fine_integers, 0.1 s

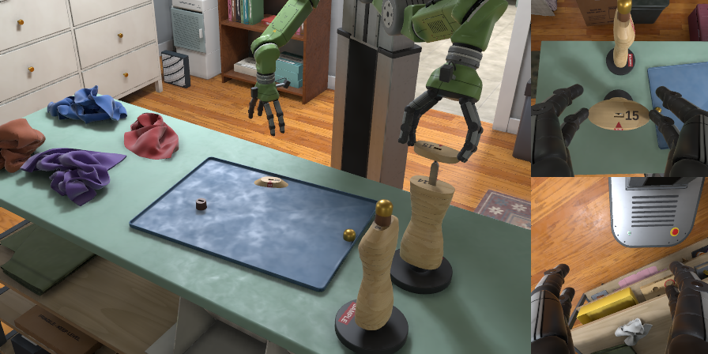R 179 -182 712, 0 0 -100, 0 100 0, 126, tips 18 -74 147, 18 74 147, -18 74 147, -18 -74 147. L 351 726 1092, 44 19 -88, 40 -91 0, 95, tips 18 55 147, 18 -55 147, -18 -51 148, -18 50 147. Base. Camera 1110 1413 1627, -43 -74 -52, -86 51 -1
17895,-18215,71174,-1,-31407,15,12610,1842,-7387,14666,1842,7366,14673,-1842,7367,14673,-1842,-7370,14671,35087,72574,109195,-28884,-6109,-7396,9471,1842,5521,14694,1842,-5550,14693,-1842,-5076,14762,-1842,5036,14710,0,0,0

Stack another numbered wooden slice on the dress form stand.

17895,-18211,71179,-1,-31405,4,12610,1842,-7381,14668,1842,7362,14675,-1842,7362,14675,-1842,-7362,14674,35094,72530,108877,-28907,-6112,-7300,9489,1842,5529,14690,1842,-5580,14689,-1842,-4019,14764,-1842,3988,14705,-1,6,0
